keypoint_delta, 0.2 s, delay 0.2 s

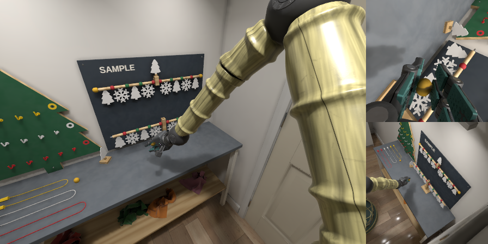R -166 484 587, -65 61 46, -58 -78 23, 23. Base. Head -6 30. Camera 653, 0 50 86, 100 0 0

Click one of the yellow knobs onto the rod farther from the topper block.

R498501499493490504506509498 B500500467 E500500
